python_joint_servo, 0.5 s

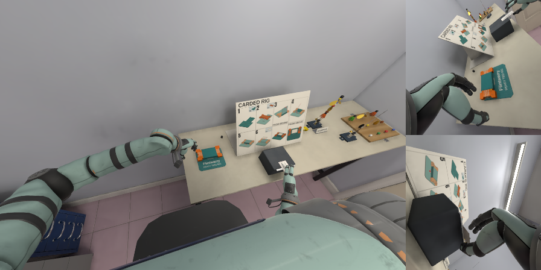R joints -39 31 -14 99 -89 -74 139, 213 -474 82, 58 -71 -39, 56 -1 83, 31, tips 13 17 104, 18 59 105, 3 61 106. L joints 53 29 -68 105 61 -69 45, 391 -42 142, 0 1 -100, -53 85 1, 48, tips 13 -9 104, 18 -69 105, 4 -70 105. Torso joints 358. Base. Head -15 51. Camera 79 -21 682, 58 -16 -80, -26 -97 1
right.servo_j([-0.678, 0.538, -0.244, 1.734, -1.547, -1.284, 2.422])
right.gripper.move(0.031)
right.move_thumb(0.013, 0.017, 0.104)
right.move_index(0.018, 0.059, 0.105)
right.move_middle(0.003, 0.061, 0.106)
left.servo_j([0.930, 0.511, -1.188, 1.827, 1.070, -1.200, 0.790])
left.gripper.move(0.048)
left.move_thumb(0.013, -0.009, 0.104)
left.move_index(0.018, -0.069, 0.105)
left.move_middle(0.004, -0.070, 0.105)
torso.move(0.358)
base.move(0.000, 0.000, 0.000)
head.move(-0.260, 0.891)

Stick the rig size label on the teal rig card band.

right.servo_j([-0.679, 0.538, -0.244, 1.735, -1.547, -1.284, 2.421])
right.gripper.move(0.014)
right.move_thumb(0.013, 0.024, 0.104)
right.move_index(0.018, 0.049, 0.105)
right.move_middle(0.003, 0.050, 0.106)
left.move_thumb(0.013, -0.009, 0.105)
